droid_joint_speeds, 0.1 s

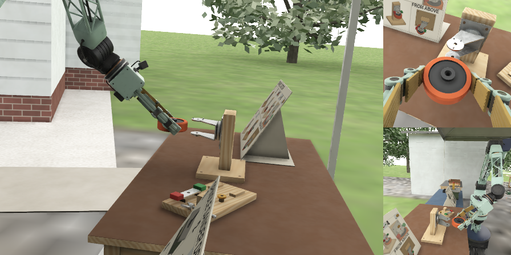R joints -36 42 100 106 -47 129, 877 325 139, 62 -42 -67, -56 -83 0, 98. Torso joints 31. Base. Camera -33 -762 450, 66 72 -22, 74 -66 7

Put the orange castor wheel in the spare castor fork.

[0.00, 0.00, 0.00, 0.00, 0.00, 0.00, 0.50, 0.000, 0.000, 0.000, 0.00]
